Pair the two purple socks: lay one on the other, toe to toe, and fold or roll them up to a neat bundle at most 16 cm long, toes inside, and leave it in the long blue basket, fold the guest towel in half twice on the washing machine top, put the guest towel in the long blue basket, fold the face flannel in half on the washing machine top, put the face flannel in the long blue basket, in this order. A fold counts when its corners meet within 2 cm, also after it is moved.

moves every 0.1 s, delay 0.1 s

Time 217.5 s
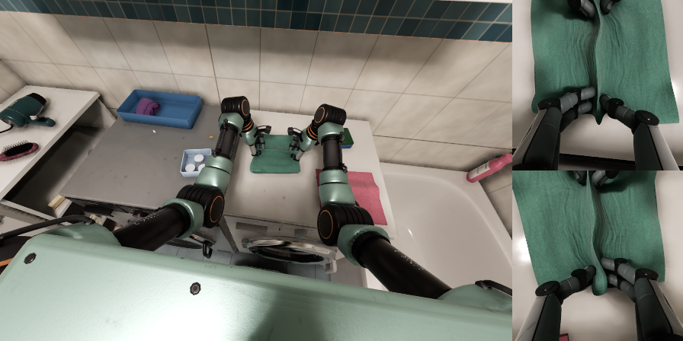C557 R540648367469594515516489598006t500490642i512511644m488515643e554604279 L506647371534594505484511402006t500510643i512489645m488484645e468604291 E509557

R502502498500500500500t500518491i500484494m500487496 L498502498500500500500t500488495i500510496m500509497
Rt500519490i500483493m500486495 Lt500481490i500516493m500515494
Rt500520490i500482493m500485495 Lt500478488i500518492m500517493
Rt500520489i500482492 Li500519492m500518493
Rt500521489
Ri500481492m500484494
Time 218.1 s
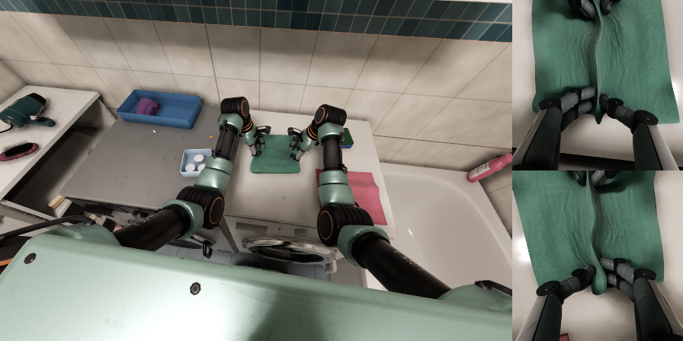C557 R540647367469594516516489598005t500490643i512510645m488514644e554604279 L506647371534594506484512402006t500510643i512489645m488485645e468605291 E509557

Lt500478488m500518493
Li500519491
R502502498t500522488i500481491
R502499498500500500500 L499499498500500500500t500478487
R502490498501500502500 L498489498499499497500
R502475498501499506500m500483494 L497475499498498494500
R503464498500499508500 L497464499498498493500
R503459498500499509500i500480491 L497459498498497492500m500517493
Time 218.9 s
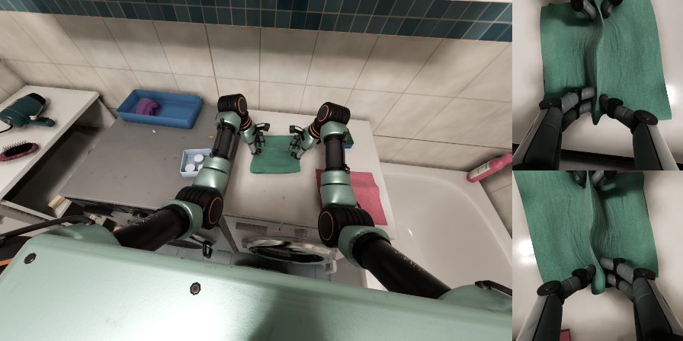C557 R540643366465592516516489598005t500490643i512510645m488513644e555605278 L505642370538592505486511402004t500510643i512489645m488487645e467605291 E509557

R502459492500499509500t500523487m500484493 L496460493497497491500
R501460483501499511500 L494461485497497489500
R499468470501500512500 L492468472497497488500
R497481456502501512500 L490480457498498488500
